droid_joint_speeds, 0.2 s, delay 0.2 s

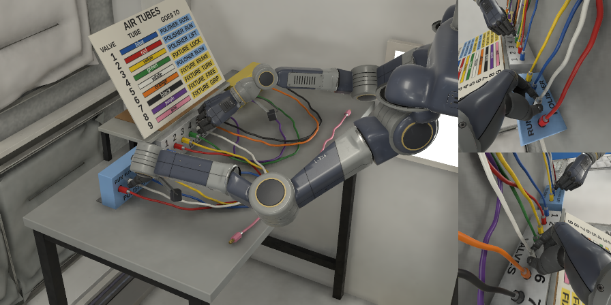R joints 14 58 -60 59 59 -40 -75, 705 -3 55, 72 -4 -69, 5 100 0, 1, tips 14 35 124, 17 59 126, 7 45 63, -10 43 56, -22 42 51. L joints 43 66 -61 43 101 -59 -122, 706 315 56, 68 4 -73, -5 100 0, 2, tips 15 -35 125, 16 -58 126, 6 -45 62, -11 -43 56, -22 -42 51. Torso joints 596. Base. Camera -170 1330 933, 44 -74 -52, -87 -50 -1

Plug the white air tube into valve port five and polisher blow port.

[0.01, 0.00, 0.00, 0.02, -0.01, 0.00, 0.01, 0.92, -0.001, -0.013, 0.001, -0.005, 0.018, 0.001, 0.000, 0.000, 0.000, 0.000, 0.000, 0.000, 0.000, 0.000, 0.000, 0.01, 0.00, 0.00, 0.02, 0.00, 0.00, 0.01, 0.90, -0.001, 0.024, -0.004, -0.002, -0.019, -0.004, 0.000, 0.000, 0.005, 0.001, 0.007, 0.007, -0.002, 0.000, 0.005, 0.000, 0.000, 0.000, 0.00]
